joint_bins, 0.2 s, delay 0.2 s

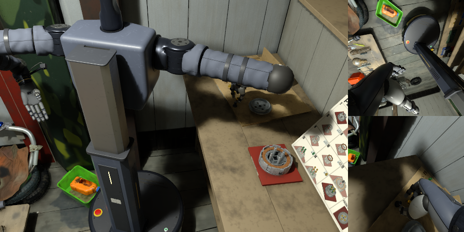R joints 84 101 -117 110 -62 32 118, 346 -436 868, 0 0 -100, 71 70 0, 14, tips 15 26 125, 15 67 125, 6 43 74, -10 40 66, -22 39 60. L joints 75 122 -126 118 105 -81 37, 11 376 912, -63 -77 -9, -1 -11 99, 96, tips 15 12 123, 21 -106 124, 4 -106 125, -13 -107 122, -28 -104 102. Torso joints 732. Base. Camera -802 -437 1798, 70 19 -69, 25 -97 -1

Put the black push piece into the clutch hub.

127 124 124 125 134 123 122 36 128 128 128 128 128 128 128 128 128 128 128 128 128 128 128 128 128 128 128 128 128 128 255 128 128 128 128 128 128 128 128 128 128 128 128 128 128 128 128 128 128 128
